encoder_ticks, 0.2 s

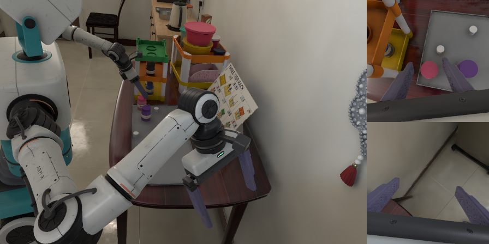R joints 122 85 -91 102 -102 105 -89, 427 -546 1110, 33 -26 -91, -94 -22 -27, 128. L joints 85 71 -96 115 -120 61 53, 524 336 886, 50 1 -86, 1 -100 0, 66. Torso joints 346. Base. Camera 94 -864 1626, 41 71 -58, 90 -42 12
3433,3013,1012,3211,891,3237,1036,128,3017,2856,954,3358,679,2742,2652,66,346,0,0,2048

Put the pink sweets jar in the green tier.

3433,3013,1012,3211,891,3238,1036,128,2992,2850,947,3350,651,2723,2671,66,346,0,0,2048
